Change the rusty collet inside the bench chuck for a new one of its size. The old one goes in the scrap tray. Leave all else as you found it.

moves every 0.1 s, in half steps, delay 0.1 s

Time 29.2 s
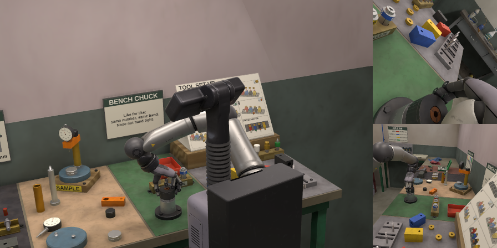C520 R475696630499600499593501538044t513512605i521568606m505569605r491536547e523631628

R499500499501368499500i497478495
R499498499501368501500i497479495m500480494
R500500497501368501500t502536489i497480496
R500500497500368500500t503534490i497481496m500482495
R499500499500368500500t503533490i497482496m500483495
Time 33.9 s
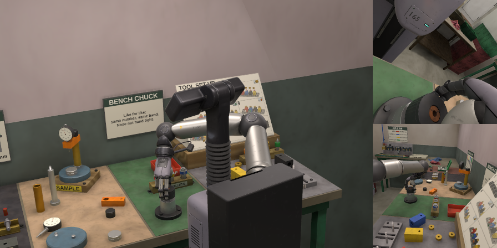C520 R475696630500600501471501404064t513501605i520577605m506577605r492534555e552646643

R499498496500630500500
R497498497499630501500
R497496497500614503500
R497496497500594503500e507410417
R497498497499560501500
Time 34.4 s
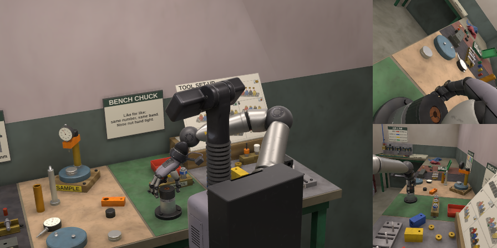C520 R476696630501600501404501473064t513501605i520577605m506577605r492534555e569636632

hold
R499500501500508500500
hold
hold
Rt500503500i500497500m500497500
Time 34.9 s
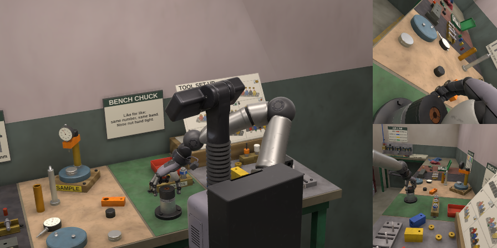C520 R476696630500600500400500499064t513501605i520577605m506577605r492534555e568627624

R497498497500492500500t500512500i500489500m500488500
R499498499500470500500t500512500i500489500
R499500499500442500500t500511500i500489500m500489500
R500500500500410500500t500498500i500495500m500500499
R500500500500386500500t500515498i499493499m500492498r500500499
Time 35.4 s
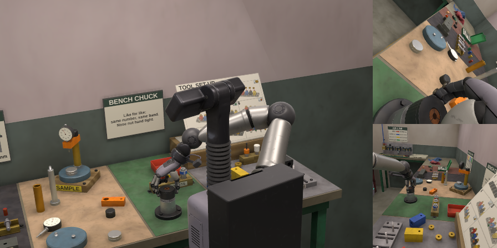C520 R475696630500600501403500476047t514508605i520567606m505568606r492534555e569633630

R500500500499374499500t501532492i498485497m499485495r500500498
R499500499499368499500t503545484i498478494m499478492
R497498500500368500500t502543485i498477494r500500498
R496498498499368501500t502543483i498475493m500476492r500500498
R496498498499368501500r500500498
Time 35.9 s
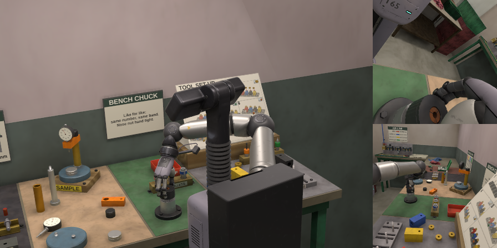C520 R476696630500600501467501405044t515511605i520567605m505567605r492534553e555647643

R496498498499368499500t501541485i498476494m500477493r500500498
R497498497501368499500t500537488i498478495m500479494r500500498
R497498497501368499500t499533491i498481496m500481495r500500498
R497498497501368499500t498529493i498484497m500484496r500500498e423488476
R496498498501368499500t498525495i498485498m500485497r500501498e435460460
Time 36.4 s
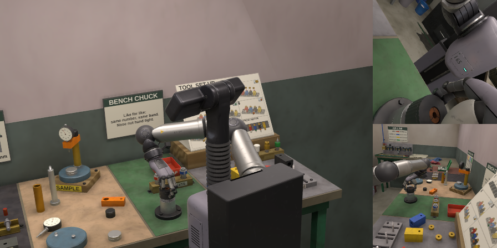C520 R476696630499600500565500424044t514511605i521567605m505567605r492534550e533649644

R494498497501368499500t498522496i498487498m500487497e451430442
R496498496501368499500r500501499e467412430
R496498496503368500500t498526494i498484497m500484495r500501499e486406420
R497498497503368500500t500534491i498480496m499480494e503408418
R497498497503368500500t501539487i498477495m499477493r500501499e525432441
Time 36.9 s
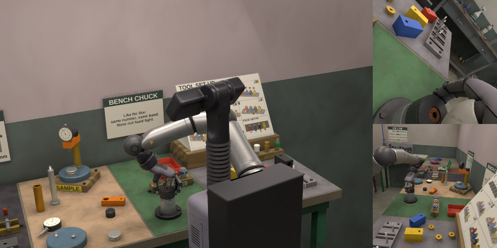C520 R476696630499600499598501517045t513511604i520567605m506568605r492535548e523635632

R497498497501366499500t501542485i498475494m499476492
R497498497501366499500
R499498496501368501500t501540486i497476494
R499498496501368501500t502538488i497479495m499478493
R500496497501368501500t502533491i497482496m500481495
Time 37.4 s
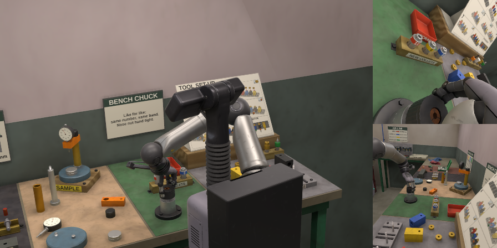C520 R475696630500600499535500594044t511511605i521566606m505568605r492536547e533626627

R500496497501366501500t502529493i498484497m500483496
R500496497501366501500t502525494i498486497m500485496
R500496497500368500500t501523496i498487498m500486497
R500494497500368500500t501522496i498488498m500487497
R500494497501370501500t501526494i498486497m500485496
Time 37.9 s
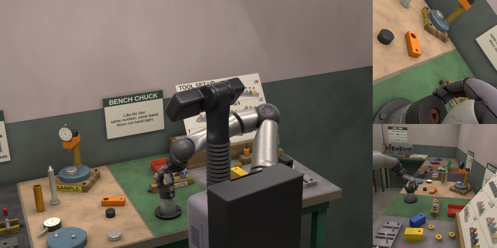C520 R475695630501600499437501577045t512510605i520566606m506567606r492536547e558636636

R500494497500372503500t501531492i498483497m499483495
R500492497500388503500t502536490i498481496m499480494e540572523
R499492499500408503500t502540487i498478495m499478493
R499492499500440503500
Rt502539487i498479495m500479493
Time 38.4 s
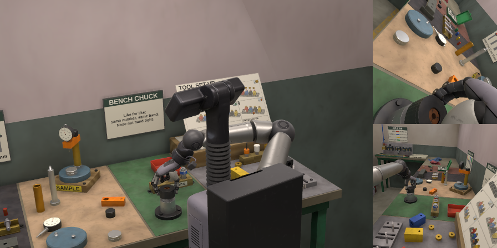C520 R475695630501600500400501501044t513510605i520566605m505567606r492536547e572652641

Rt501537489i498481496m500480494
Rt501534491i498482496m500482494
Rt500530492i498484496m499484495
Rt500524496i498488498m499487497
Rt500509499i499495499m500495499
R499492499501506501500t500499500i500501500m501500500
R499494499501528501500t500498500i500502500m501502500
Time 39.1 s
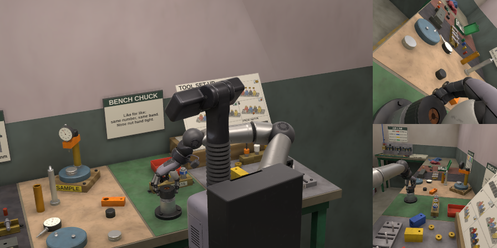C520 R475695630500600500400500494046t513509605i521567605m506568606r492536547e572654642

R499494499500554500500t500498500i500503500m500503500
R500498497500584500500t500497500i500504500m500504500
R500500497500608500500t500491499i500511499m499510499r500499503
R497500497500622500500t500493500i499509500m499507500r500499504
R496500498501630501500t500496500i499505500r500500505
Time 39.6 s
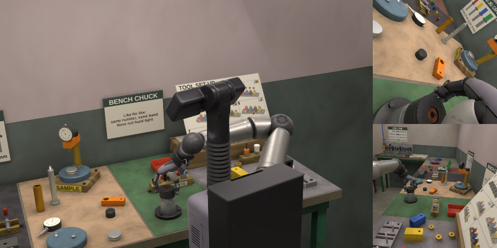C520 R476695630501600500413501549061t513502604i521576605m506576606r492535548e570646639

R496498498501632501500i499500500r500499505
R497498500501632501500t500501500r500499504e385432465
R499498499501632501500m500500499r500499503
R499500499501632501500t500501500
R499500499501632499500
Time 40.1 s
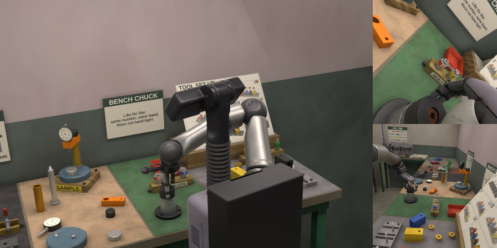C520 R475695630500600500498500600065t513501604i520577605m505578605r492534555e547629632

R499500499501630499500
R500500497501630499500e419492463
R500500497501630501500e432494465
R499498499501630501500
R499500499501630501500
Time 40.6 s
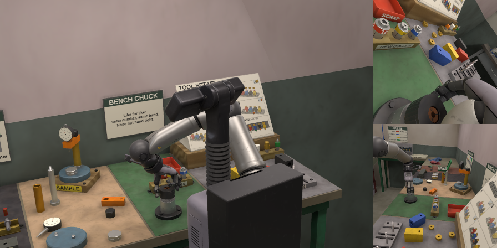C520 R475695630500600500585500552065t513501605i520577605m505578605r492534555e526626624

R500500500500630500500
R500500500500630500500
R499500499500630500500e509520524
R500500497500630500500e534528545
R500500497500630500500e562542566
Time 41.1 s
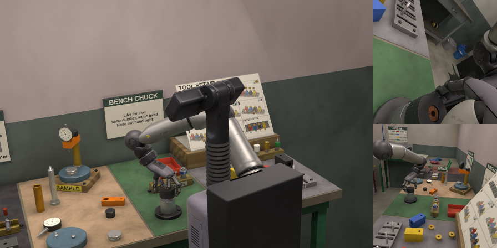C520 R475695630500600501588501453065t513501605i520577605m505578605r492534555e521629625

R501500499500630500500e585552576
R501500499500630500500e602558571
R501500499499632499500e614560560
R501498499499632499500e620562546
R501498499500632500500e619546525
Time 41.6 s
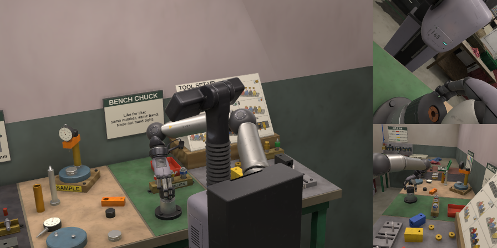C520 R475696630500600501504501400065t513501605i520577605m505578605r492534555e540641640

R499498499500630500500
R499498496499630501500
R499498496499632501500
R499498496499630501500
R497498497500616503500
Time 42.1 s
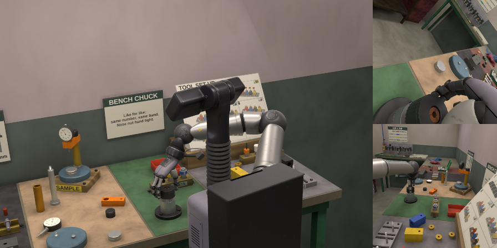C520 R476696630501600501416501446065t513501605i520577605m505578605r492534555e564643639

R497498497500596503500
R499498499500562500500e492428430
R497498500500532500500
R499500501500510500500
hold
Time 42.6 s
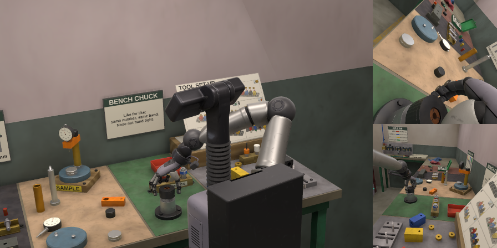C520 R475695630500600501400500499065t513501605i520577605m505578605r492534555e568627624

hold
Rt500503500i500497500m500497500
R497498497500492500500t500511500i500488500m500489500
R497498497500470500500t500512500i500487500m500488500
R499498499500442500500t500511500i500489500m500488500
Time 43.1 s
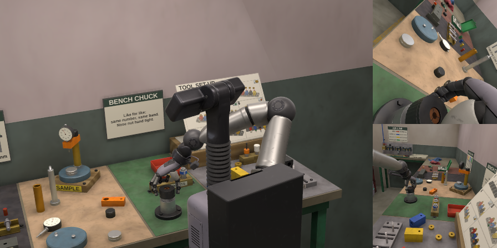C520 R475695630500600500400500496052t513507605i520570605m505571605r492534555e568627624

R499500501499410499500t499498500i500499500m500495500
R499500501499386499500t500515498i499493499m500494498r500500499
R499500501500374500500t500533492i499484497m500486496r500500497
R499500499499368501500t502545484i498477494m500480493
R499498499499368501500
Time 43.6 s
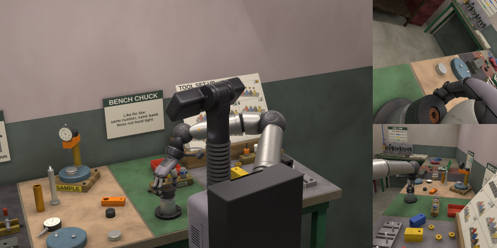C520 R476695630500600501432501427045t515510604i520567605m505567605r492534553e564643640

R496498498500368500500t502544483i498474493m499477492r500500498
R496498498500368500500r500500498
R497498497500368500500t501542485i497475494m500478493r500500498
R497498497500368500500t501538487i497479495m500480494r500500498
R496498498501368499500t500533491i498481497m500483496r500500498
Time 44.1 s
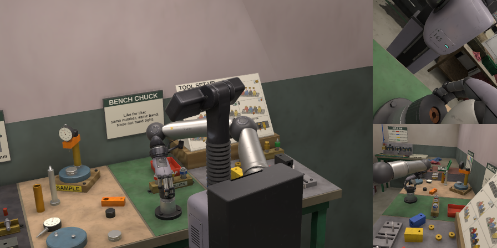C520 R476695630499600500529500404044t514511605i520567605m505567605r492534550e541649645

R496500498501368499500t499528493i499483497m500485496r500501498e421490478
R496500496501368499500t499525495i498485498m500486497r500501498e436460461
R496498496501368499500t498523495i498485498m500487497e452430443
R496498496503368500500r500501499e468412428
R497498497503368500500t499528493i498482497m500484496e486406420
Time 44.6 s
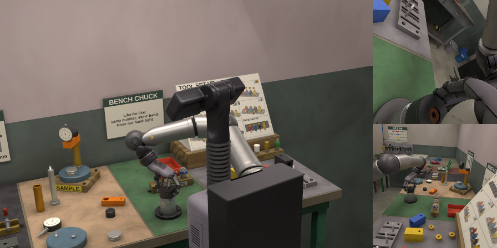C520 R476695630499600499597500476045t514510605i520568605m505568605r492535548e525643639

R497498497503368500500t500535489i498478495m500480494e504410419
R497500497503368500500t501540486i497475494m499478493e525432441
R499500499503366500500
R499498499501366499500
R500498497500366500500t501538487i498476494
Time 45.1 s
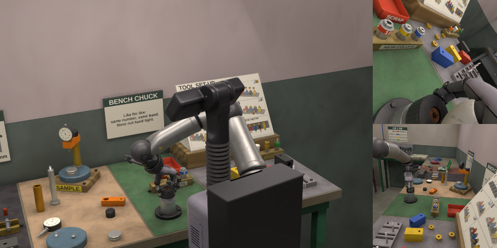C520 R475695630500600500570500572044t514511605i519567605m504568605r492536547e527627625

R500498497501368501500t501536489i499478495m501480494
R500496497501368501500t500534491i499479496m501482495
R499496496501368501500t499531491i499481496m501484495
R499496496500368500500t499528493i498483497m500485496
R500496497500368500500t500526494i498485497m500486496
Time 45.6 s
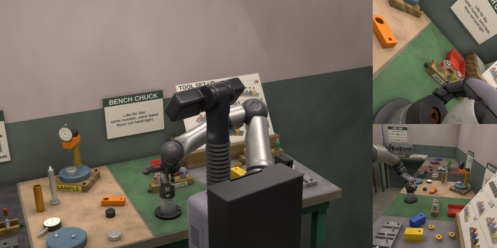C520 R475695630500600500473501596045t512510605i521567605m505567605r492536547e548630632

R500494497501368501500t501525495
R500494497501370501500t502527494
R500494497501374501500t502529493i498484497m500485496e566584526
R499492499500388503500t502531492i498482496m499484495
R499492499499408501500t503534491i498481496m499482495
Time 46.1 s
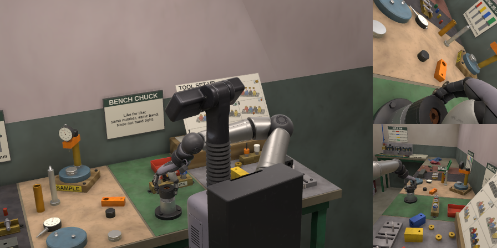C520 R475695630501600500404501528045t512510604i520567605m506567605r492536547e570647639

R499492499499442501500t502535490i498480496
R497492500499472501500
hold
hold
Rt501534491i498481496m500483495
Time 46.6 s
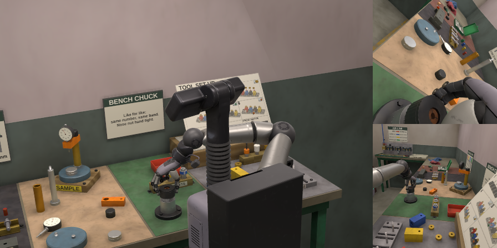C520 R475695630500600500400500494045t513510605i521566606m505567605r492536547e572654642

Rt501528494i498485497m500487496
R499492499t500511499i499494499m500495499
R499492499501506499500t500499500i500501500m500501500
R499494499501528499500t500498500i500502500m500502500
R499496499500554500500t500497500i500503500m500503500
R500500497500584500500t500497500i500504500m500504500
R500500497500606500500t500491500i500510500m500510500r500499503
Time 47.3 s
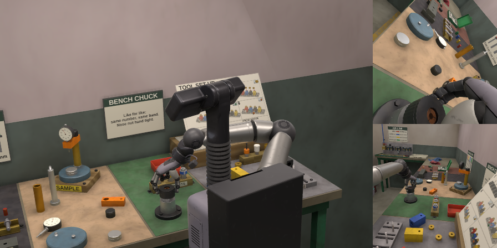C520 R475694630500600500400500509050t513507605i521569606m505570605r492536547e572651641

R497500497500620500500t499494500m500507500r500498505e440428480
R496500498500626500500t499497500i499505500r500498506
R497500500501628501500i499500500r500499505
R497498500501628501500
R499498499501628501500r500500502
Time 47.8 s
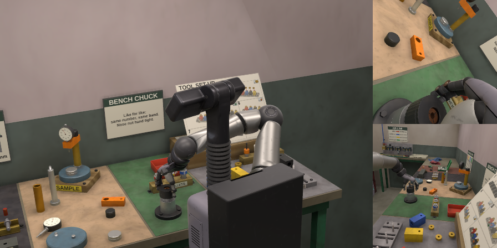C520 R475695630501600500446501584065t513500605i520578606m505577606r492534553e558635636

R499500499501626501500
R499500499501626499500
R499500499501626499500t500501500
R499500499500626500500
R500500497501626501500e429496468
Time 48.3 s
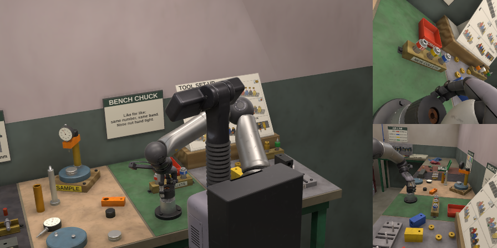C520 R475695630500600500543500590064t513501605i520577606m505577606r492534555e534626627

R500500497501626501500
R499500499500626500500
R499500499500624500500
R499502499500624500500
R499500499500624500500
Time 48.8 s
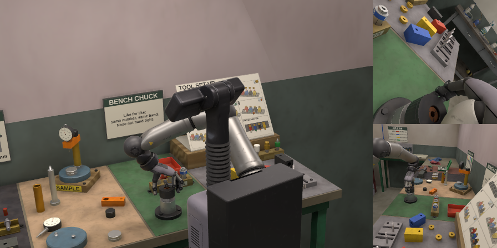C520 R475695630500600500599500512064t513501605i520577606m505577606r492534555e522628623

R500500497500626500500
R501500499500626500500e540524545
R501500499500626500500e567542569
R500500500499624499500e589556578
R500500500499624499500e601558570
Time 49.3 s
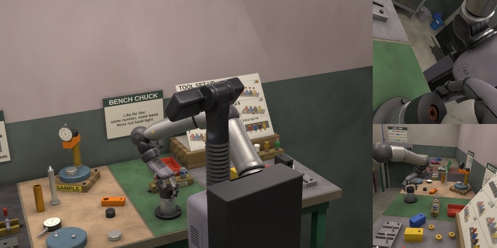C520 R475695630499600501564501423064t513501605i520577606m505577606r492534555e527633631

R501498499499610499500e599554553
R500498497500590500500e585546535
R500498497500556500500
R500498497500526500500
hold
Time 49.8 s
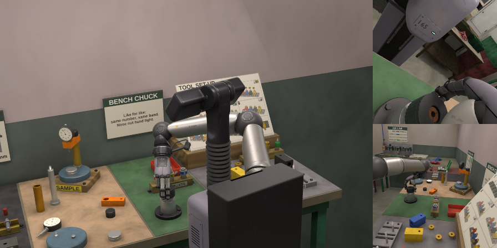C520 R475695630500600500491500400064t513501605i520577606m505577606r492534555e546644642

hold
R499500499500500500500
Rt500502500i500498500m500497500
Rt500511500i500490500m500489500e500510506
R497498497500494500500i500490500m500488500
R499498499500474500500t500510500i500490500m500489500e481522512
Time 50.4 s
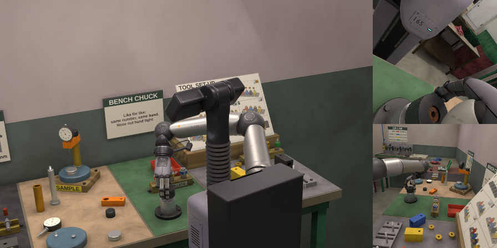C520 R475695630500600500488500401052t513507605i520571606m505571606r492534555e547644643

R499498499500446500500t500498500i500501500m500499500
R499500499500416500500t500514498i499494499m500493498r500500499
R499500499501392499500t501531493i499485498m500485495r500500498
R500500497501380499500t503544485i498477495m500478492
R500498497500376500500t503542485r500500498
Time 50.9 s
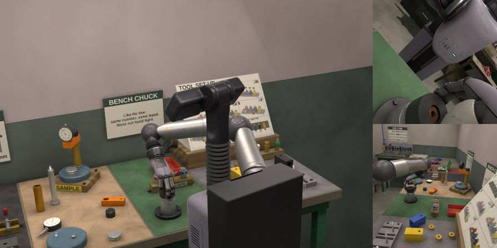C520 R475695630500600500544500410045t513511605i520569606m505568605r492534554e537648644

R499498499500374500500t504543483i498475494m500475492r500500498e437478471
R499498499500374500500r500500498e451446453
R499498499501374499500t503541484m500476492r500500498e464420435
R500498500500374500500t502537487i497478496m500478493r500500498e481410424
R500498500500374500500t501533490i497481496m501481494r500500498e497408418
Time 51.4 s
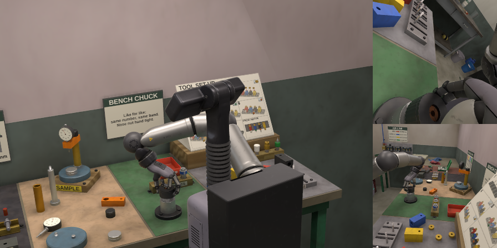C520 R475695630500600500599500488044t513512605i521568605m504567605r492534551e523640636

R499498501500374500500t501528492i498483497m501483495r500500498e515424431
R499498501500374500500t501526494i498485498m501484496r500501498
R499498501500374500500t501524495
R497498500500374500500m501485496r500501499
R497498500499374501500t502527494m501484496r500501499
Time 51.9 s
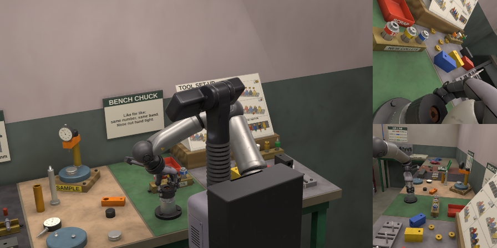C520 R476695630501600500564500577045t512510604i520568605m504567606r492535548e528626625

R496496498499374501500t503531492i498483497m500483495
R496496498499372501500t504536490i498481496m500481494r500501499
R497496497500372500500t505538488i498480496m500480493
R497496497500374500500
R497494497500374500500i498481496
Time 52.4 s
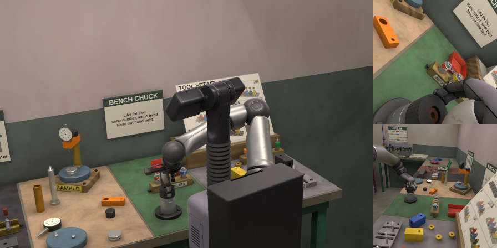C520 R476695630501600500469500595044t512510604i520567605m504567605r492536547e549630632

R497494497499374501500t504537489m501480494
R496494496500374500500t504535489m501481494
R496492496501376501500t504534491i498483497m501482495
R496492496501390501500t504532492m500483495e537570522
R499492496500408503500t504531492i498484497
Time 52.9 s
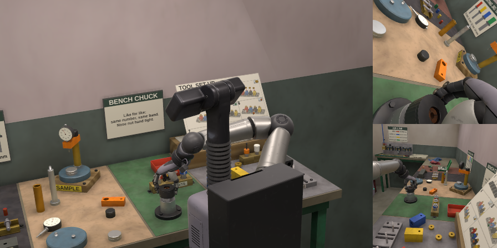C520 R475695630501600500404501527045t512510605i520567605m505567605r492536547e570646639

R499494496500442500500t503530493i498485498m500485496
R500498500500472500500t502529493
R499498499
hold
Rt502531493i498484497m501484496
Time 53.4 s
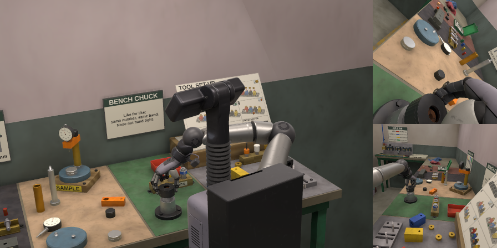C520 R475694630500600500400500494045t513510605i520568606m504567605r492536547e572654642

R500496497t502532492i498483497m501484495
R500478497500508500500
R500458500500516500500
R503446506500522500500
R507444516501526499500
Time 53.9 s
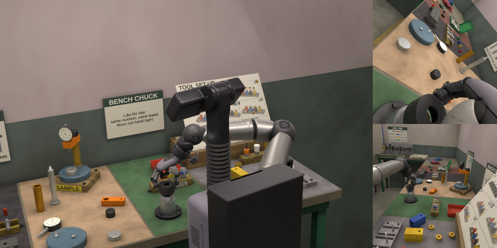C520 R475690630500600500400500500045t513510605i520568606m505566605r492536547e572652641

R521460546501532499500
R536482576500536500500
R545504598500540500500t501533491
R546520602500542500500
R537546580501542499500
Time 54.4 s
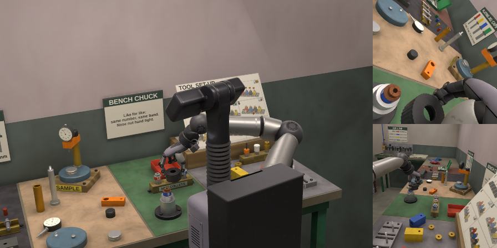C520 R482685645500600500404500527044t513510605i519568606m506566605r492536547e578652638

R524572552501540499500i499483497
R512592524500536500500
R504598507500532500500t503532492m499485496
R500586500501524501500
R499568496503518500500t504531492i499484497
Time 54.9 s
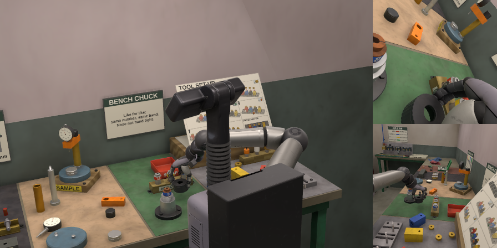C520 R487703655500600500416500554044t512510605i520567606m505566605r492536547e582658638

R499548496
R499534496500504500500
R499520499
Rt503530493m500487497
hold
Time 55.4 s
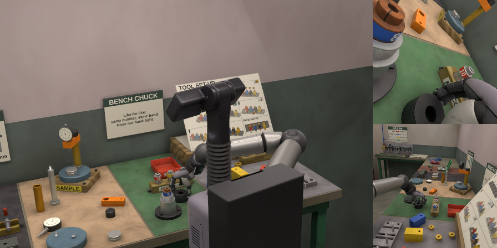C520 R487711655499600501419499559044t513510605i520567605m505565605r492536547e581660639

hold
R500510500t501517498i499492499m500492499
Rt500502500i500499500m500499500
Rt500499500i500501500m500501500
Rt500498500i500503500m500503500
Rt500497500i500504500m500504500
Rt500493499i500507500m500507500r500499502
